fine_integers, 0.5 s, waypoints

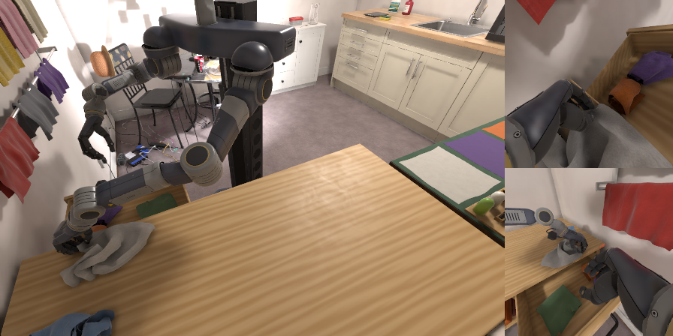R 427 -203 937, 0 65 -76, 99 10 8, 30, tips 14 25 124, 21 69 126, 4 69 125, -12 70 121, -28 71 109. L 651 -48 793, 2 -4 -100, -60 80 -4, 3, tips 16 -42 121, 20 -57 123, 4 -62 124, -13 -59 122, -28 -62 110. Base. Camera 652 627 1449, -59 -45 -67, -58 81 -3
42656,-20295,93661,-17095,-19410,-7167,2970,1444,2452,12409,2080,6937,12557,401,6909,12547,-1249,6959,12141,-2782,7140,10946,65056,-4761,79263,-9849,29712,-666,255,1579,-4180,12146,2030,-5673,12338,438,-6196,12419,-1274,-5933,12165,-2803,-6155,10956,0,0,0

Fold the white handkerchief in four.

42689,-20284,93655,-17093,-19407,-7166,2981,1459,2482,12412,2077,6943,12556,404,6916,12544,-1246,6910,12137,-2778,7104,10947,65000,-4675,79351,-9839,29731,-591,57,1580,-4511,12060,2131,-5694,12340,437,-6067,12402,-1274,-5795,12165,-2800,-5994,10956,1,-4,-3
